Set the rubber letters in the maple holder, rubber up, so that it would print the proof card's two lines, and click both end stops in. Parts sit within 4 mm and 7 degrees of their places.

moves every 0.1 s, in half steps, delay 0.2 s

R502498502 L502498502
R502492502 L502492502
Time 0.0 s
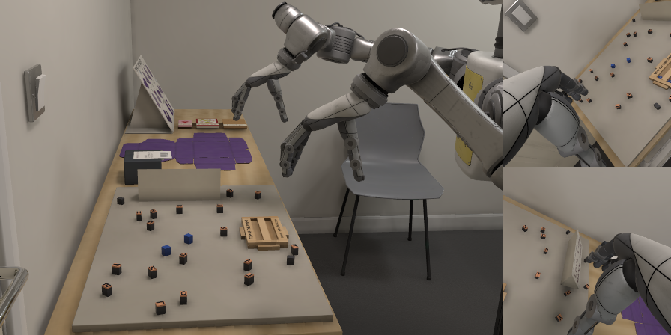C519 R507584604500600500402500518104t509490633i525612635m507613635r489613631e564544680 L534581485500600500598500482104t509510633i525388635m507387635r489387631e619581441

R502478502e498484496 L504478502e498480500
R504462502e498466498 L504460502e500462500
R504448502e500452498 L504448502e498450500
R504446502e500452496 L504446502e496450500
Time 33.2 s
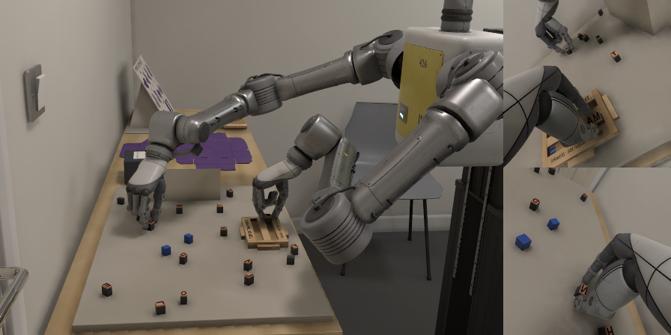C519 R443639559500600500457500410012t515531634i517570635m507547580r489543571e509578648 L513637568500600500599500513003t516463634i517435636m507453574r489455566e542608486

hold
L502500499
hold
hold
hold
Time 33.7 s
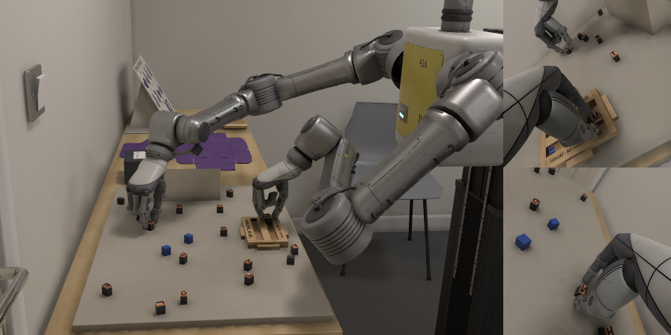C519 R443639559500600500457500410012t515531634i517570635m507547580r489543571e509578648 L513637568500600500599500513003t516463634i517435636m507453574r489455566e542608486

hold
Rt501503500i500497500 Lt501497499i500503499
Rt501505500i500496500 Lt500501500i500501500
Ri500495500 Li500499500
Rt501504500i500495500
R502498499t500503500i500495500 Lt500501500i500498500
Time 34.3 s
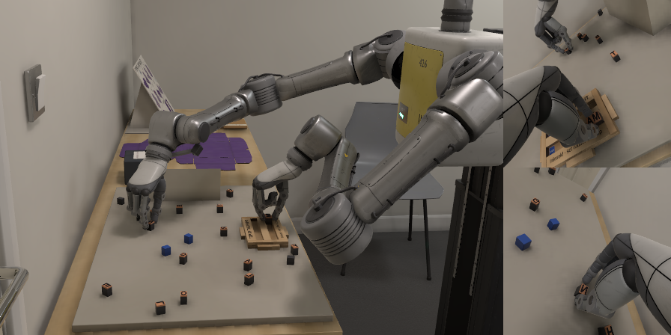C519 R443639559500600500457500410007t516534634i517567635m507547580r489543571e509578648 L513637568500600500599500513005t516465635i517435636m507453574r489455566e542608486

Rt500501500i500498500 Li500498500
Rt500503499i501496499m500500498r500500498 Lt499503500i499496500
Ri501496498m500500496r500500497 Li499495500
Rt501506498i501494498r500500497 Lt499504500
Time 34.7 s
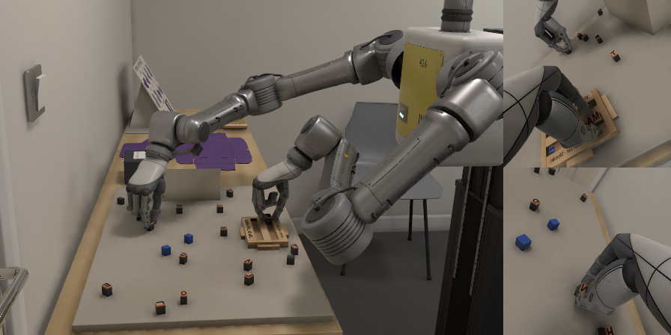C519 R443639558500600500457500410005t516535635i517565636m507547580r489543571e509578648 L513637568500600500599500513006t516465634i517434635m507453574r489455566e542608486

Rm500500497r500500497
Ri500495499m500500497r500501498 L502492499i500498501
Rt500505499r500501498 L502478499
L498468493t500498500i499501500m500500506r500501506
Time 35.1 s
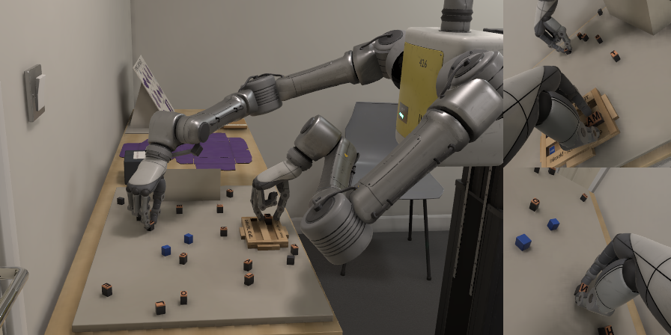C519 R443639558500600500457500410004t516536634i517564636m507548575r489544567e509578648 L514637568500600500599500513012t515469634i517429636m507453574r489455566e542608486

L490466481t500498500i499503499m500500503e490480483
L479476453500498500500i500503499m500500502e497476456
L462486422500494500500m500500502e508474426
R504490499 L451496399500492500500e521472406
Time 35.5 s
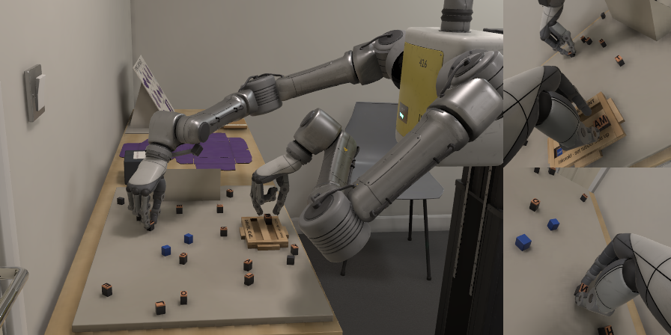C519 R443639559500600500457500410004t516535634i517564636m507548574r489544566e509578648 L511631563500600500599500513009t516468634i516431635m507453577r489456571e541605482

R504476499 L445498389500492500500m500500502e529468400
R516460500500506500500 L444498387500492500500e535464401
R537448501500514500500 L444498385500492502500e538462406
R567454504502526500500 L446498386500492502500e538460415
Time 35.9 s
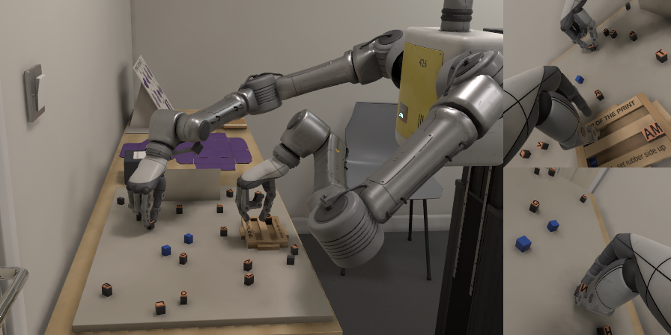C519 R444635558500600500456500410004t516535634i517564636m507548574r489544566e509576650 L500631542501600500598499519009t516467634i517431635m507453580r489456572e546599462

R595474507502536500500 L446498388500492502500e540462421
R614492508500546500500 L444498387500492500500e537460433
R619498509499548498500 L444498387500492500500e535460441
R624500508499550498500 L444498387500492502500e533462449
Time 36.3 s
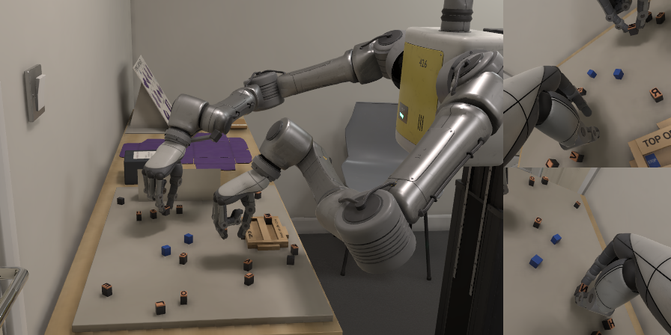C519 R461629560499600501436500423004t516535634i517564636m507548574r489544566e514581660 L488631518501600500597499524009t516467634i517431635m507453580r489456572e555591446

R624502508500550498500 L444498387500490502500e530464456
R626502507502550499500 L444498387500490502500
R624502506502550499500 L444498387500492502500
R620500507502548499500 L445500391500492502500
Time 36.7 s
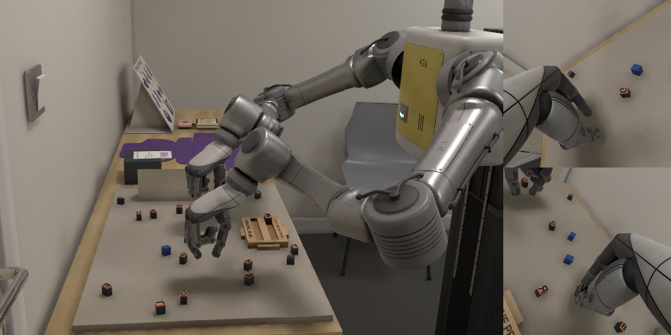C519 R482629561499600499416499447004t516535634i517564636m507548574r489544566e522593662 L478631497501600500596499530009t516467634i517431635m507453580r489456572e561583436

R615500508502546499500e523560448 L446506394500492502500
R597502508502540499500e521550448 L456510413500494502500
R571506505502528499500e519540457 L470512439498496501500
R540510504502516499500e513526472 L483510467
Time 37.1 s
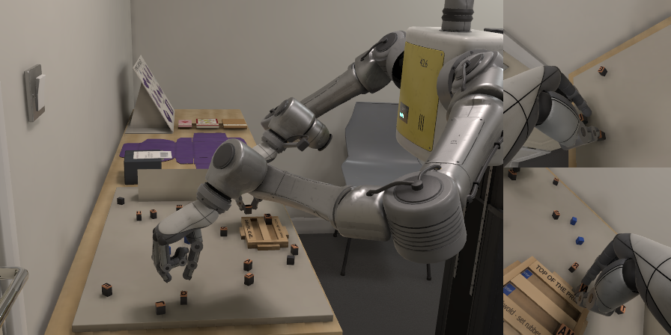C519 R506628563499600499403499478004t516535634i517564636m507548574r489544566e527606653 L466632475501600500594499535009t516467634i517431635m507453580r489456572e564578432

R518514502
R506512501 L500500502500498502500
hold
hold
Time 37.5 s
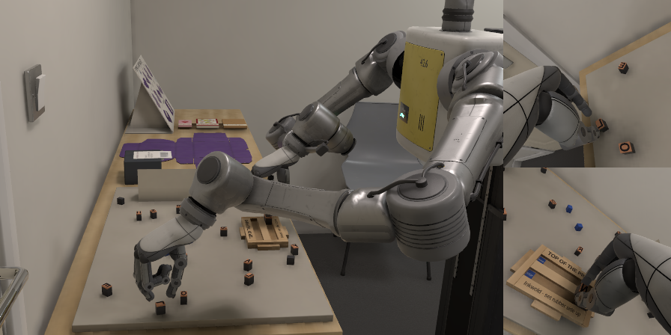C519 R513631563499600500401499488004t516535634i517564636m507548574r489544566e530610650 L463633468500600500593500536009t516467634i517431635m507453580r489456572e564579432

hold
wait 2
R501500504 L503496505
hold
hold
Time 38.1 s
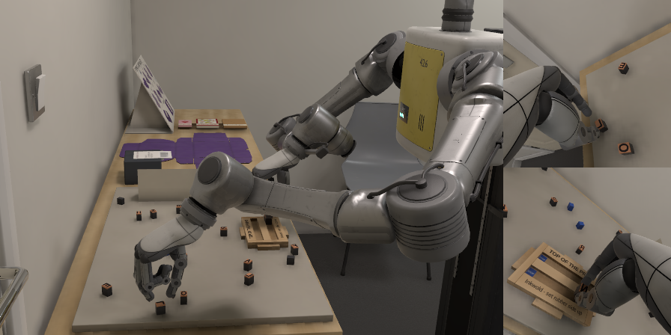C519 R513631563500600500401500488004t516535634i517564636m507548574r489544566e530610650 L463634468500600500593500536009t516467634i517431635m507453580r489456572e564579432

L501498502
hold
R503500503 L501500502t500502500i500498500
R503508505 L499506506
R505516505 L496512507
R503516505 L497522505
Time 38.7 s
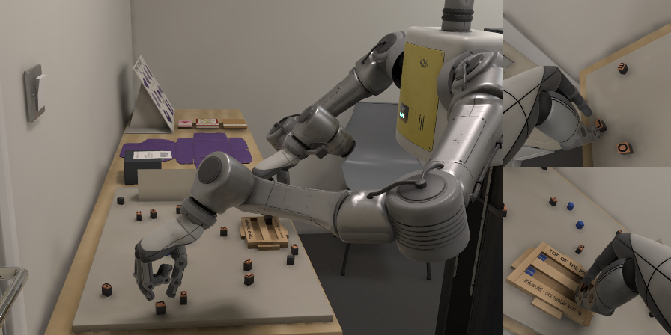C519 R513632564500600500401500487004t516535634i517564636m507548574r489544566e530610650 L463634469500600500593500536011t515469634i517430635m507453580r489456572e564579432

R503512505 L499526504
R501512504500502500500 L501518502
R501512504 L502506500
R501508502 L502498500500500500500
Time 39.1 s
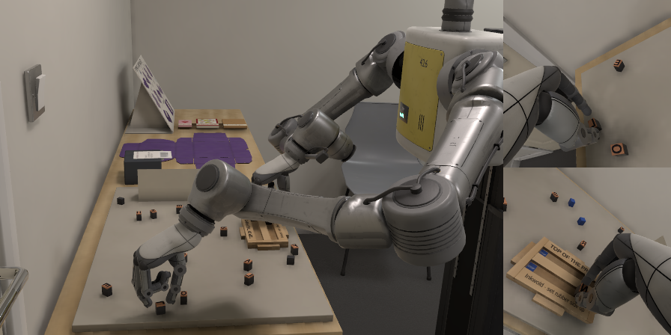C519 R513635564500600500401500488004t516535634i517564636m507548574r489544566e532611652 L462639469500600500593500536012t515469634i517430635m507453580r489456572e564582434

R501506502
R501504502 L501496502
hold
R503500503
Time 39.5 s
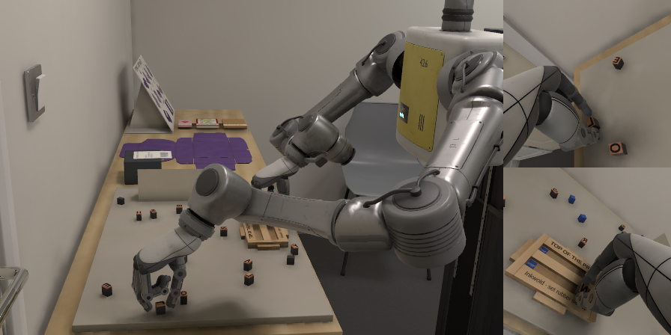C519 R513637565500600500401500488004t516535634i517564636m507548574r489544566e532612652 L462639469500600500593500536012t515469634i517430635m507453580r489456572e564582434

hold
hold
hold
Rt500503499i500498499 Lt501495500i500502500
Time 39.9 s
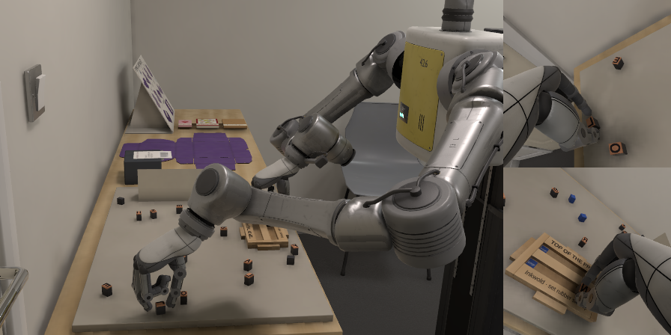C519 R513637565500600500401500488004t516535634i517564636m507548574r489544566e533612652 L462639469500600500593500536012t515469634i517430635m507453580r489456572e564582434

Rt500499500i500499500 Lt501494500i500504500
Ri500501500 Lt501494500
Lt501495500i500504500
Rt500499500i500502500 Lt501495500i500504500
Lt500497499i500503499r500500499
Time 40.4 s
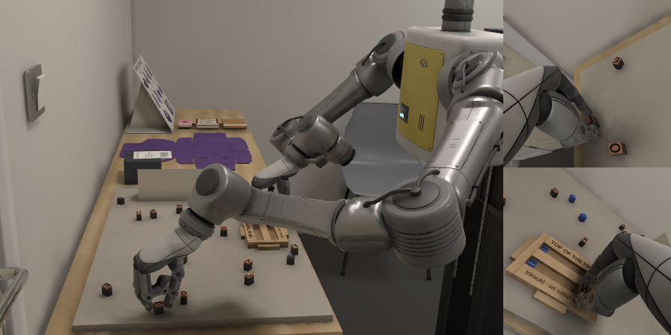C519 R513637565500600500401500488006t516534634i517564636m507548574r489544566e533612652 L462639469500600500593500536004t516463635i517433636m507453580r489456572e564582434

Rt499497500i499504500 Lt500496498i500504498m500500498r500500497
Ri499505500 Lt501494498i501506498m500500497
Rt500499500 Li501506499m500500496r500500497
Lm500500497r500500497
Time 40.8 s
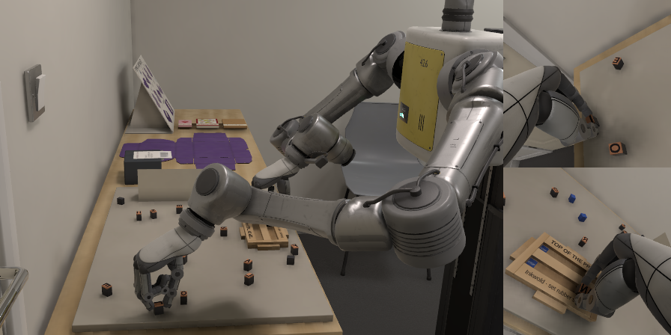C519 R513637565500600500401500488009t515532634i517566635m507548574r489544566e533612652 L462639469500600500593500536003t516463634i517434635m507453579r489456570e564582434

R501492502i499503501 L503488503
R501480502 L503472505t500494499m500500498r500499498e493482496
R500470506500496500500t500501500i500501500m500500502r500500501 L508456518
R500468518500492500500i500499499m500499503r500499503e486476521 L518446542500502500500
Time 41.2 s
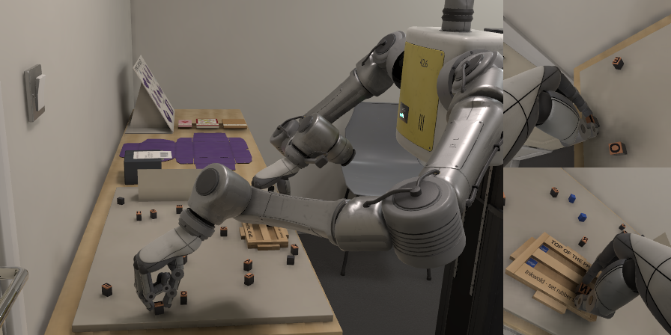C519 R513636565500600500401500488011t515532634i516570636m507548574r489544566e532611652 L462638470500600500593500536003t516462634i517434636m507453575r489456566e564581433

R495476544500482500500i500498499m500499504r500499504 L533454574500506500500
R491486576500468500500i500499500m500500502r500500504 L545472602500508500500
R490496588500462500500m500500502 L545490608500508500500
R492498581498466500500m500500502r500500501 L539498590500506498500
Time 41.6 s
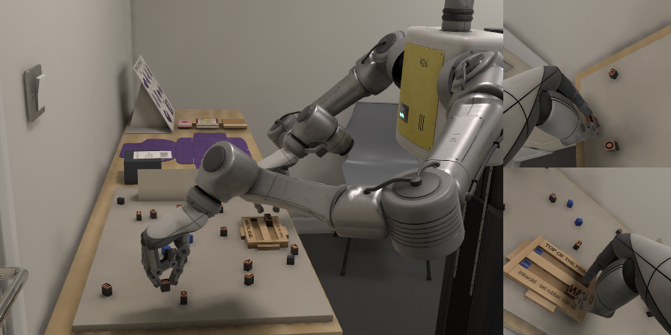C519 R513631570500600501402500479009t516532634i516569635m507546578r489543569e532605664 L467629480500600500594500534003t516462635i517434636m507453574r489455565e562579434

R494498565498470500500e571496588 L532500570500506498500e478514521
R494496556498472500500e630590534 L528500561e478510521
R494498565500470500500m500501501e670644487 L531498567500506500500
R494502583501468502500e679644452 L536498579500506500500
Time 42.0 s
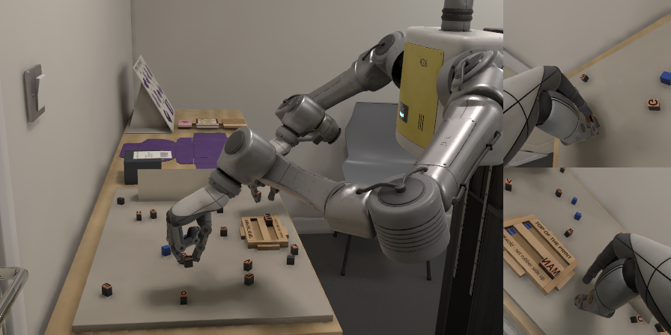C519 R510630587500600500411500453009t516532634i516569636m507546579r489544571e547606683 L475629499500600500596500530003t516462635i517434636m507453574r489455565e558583438

R491504593501466502500e639592464 L540498588500508500500
R490510598502462500500e588516528 L543500599500508498500
R487510602502458500500e549454584 L548500613500508498500
R491512586500464502500e533444584 L552498622500508500500
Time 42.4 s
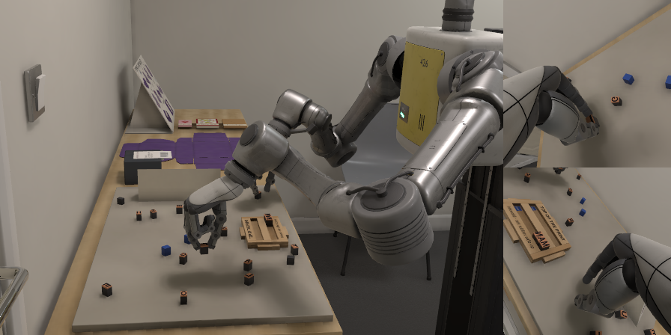C519 R509631602500600500423500436010t516532634i516569636m507547580r489544571e575624680 L481628514499600500597501526003t516462635i517434636m507453574r489455565e552588446

R496510559500476502500e521460555 L554498623500508500500
R499506529500488500500e510480525 L555498621500510500500
R500502508 L555498619500510498500
L554500616500510498500
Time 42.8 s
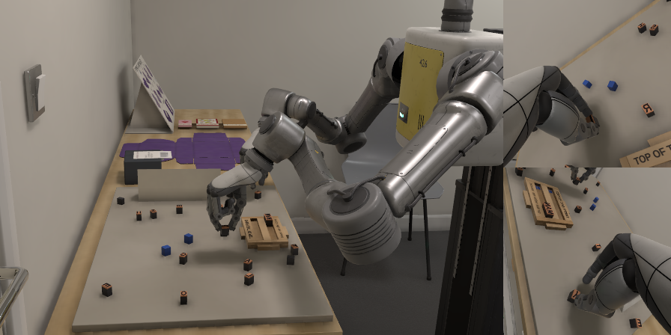C519 R507633618499600500440500420010t516532634i516569636m507547580r489544571e581615693 L491628539499600500598501520003t516462635i517434636m507453574r489455565e543595463

L552500614500508500500e467522601
L543500593500508500500
L531504565
L518508535
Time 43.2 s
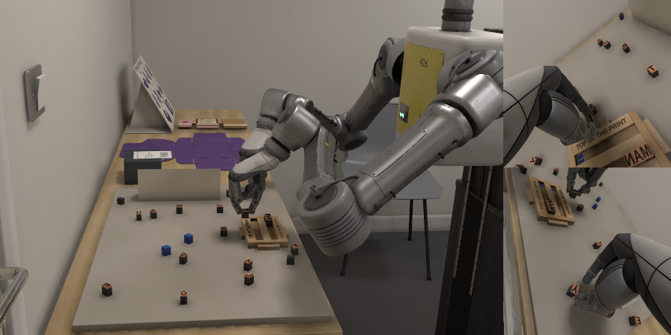C519 R506634618500600500440500420010t516532634i516569636m507547580r489544571e581615693 L502629563500600500599501514003t516462635i517434636m507453574r489455565e537600482

L510512511
hold
L501502496
hold
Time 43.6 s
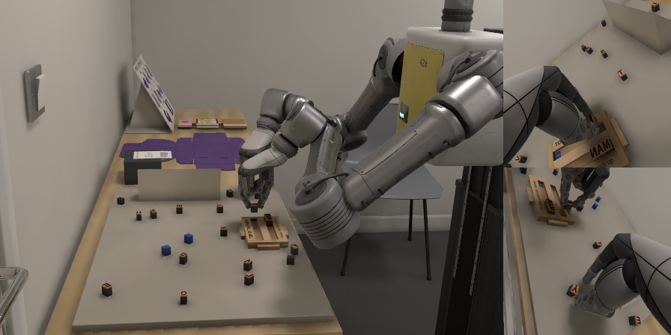C519 R506634618500600500440500420010t516532634i516569636m507547580r489544571e581615693 L505631569500600500599500512003t516462635i517434636m507453574r489455565e537602487

hold
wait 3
R503498495 L501498494
hold
hold
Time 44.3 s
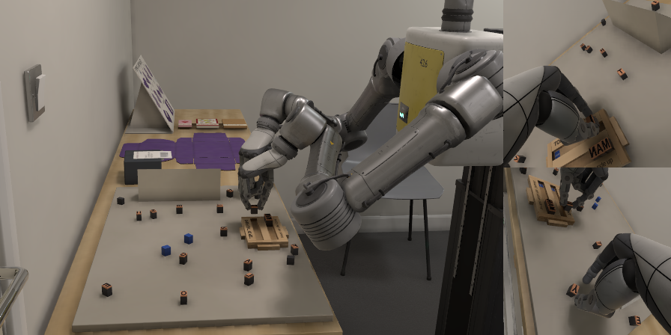C519 R506634618500600500440500420010t516532634i516569636m507547580r489544571e581615693 L505631569500600500599500512003t516462635i517434636m507453574r489455565e537602486

hold
L502500500
R504506493t500498500i500501500 L502508500500502500500
R505514487 L504516501500504500500
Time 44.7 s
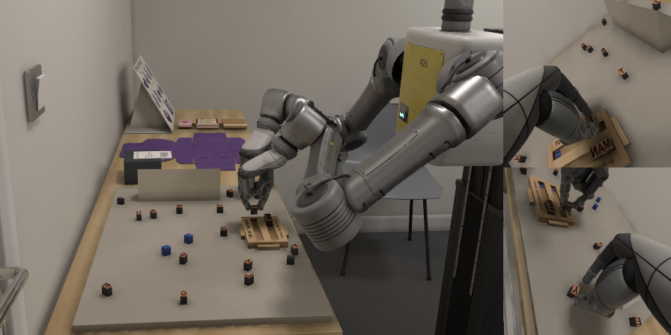C519 R507634618500600500440500420010t516532634i516569636m507547580r489544571e581615693 L505631569500600500599500512003t516462635i517434636m507453574r489455565e537602486

R505522489i500501500 L504520501
R503526495 L502518499
R502518499 L502514499
L502510500
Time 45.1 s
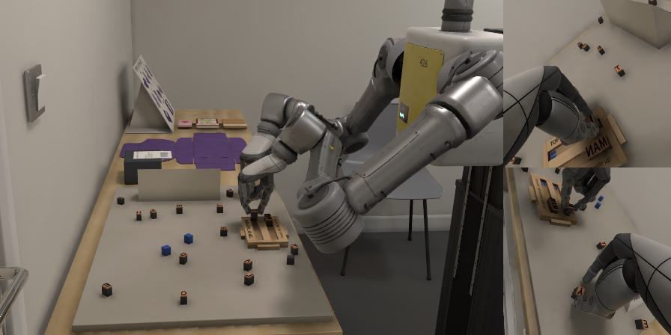C519 R507639616500600500440500420012t515530634i517570636m507547580r489544571e582617691 L505635569500600500599500511003t516462635i517434636m507453574r489455565e538604486

L501506502
L501506502
hold
L502502499
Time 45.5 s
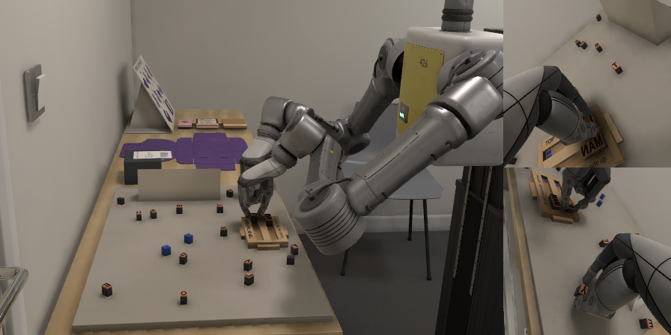C519 R507639616500600500440500420012t515530634i517570636m507547580r489544571e583617691 L505637570500600500599500510003t516462635i517434636m507453574r489455565e539604486

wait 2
Rt501504500i500496500 Lt500497499i500503499
Rt501506500i500494500 Lt500501500i500501500
Ri501494500 Li500499500
Rt501505500i501494500 Lt500501500
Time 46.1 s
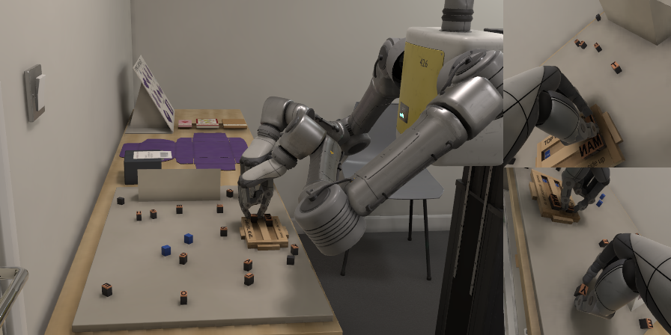C519 R507639616500600500440500420007t516534634i517567636m507547580r489544571e583617691 L505637570500600500599500510003t516463635i517434636m507453574r489455565e539605486

Rt500502499i500497499 Lt500501500i500498500
Rt500504498i500495498m500500497r500500498 Lt500502500
Rr500500497 Lt499504500i499495500
Rt501506499i501494499m500500496r500500497 Lt499505500i499495500
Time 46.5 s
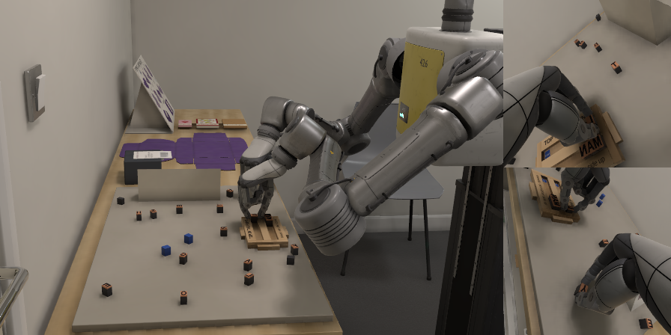C519 R507639616500600500440500420005t516535634i517564636m507547580r489544571e583617691 L505637570500600500599500511005t516464635i517433636m507453574r489455565e539605486

Rm500500497r500501497 Lt499505500i499495500
Lt499506500
R502490499 L502492499i500497500
R502478499m500500498r500500499 L502478499t499506501e490488500
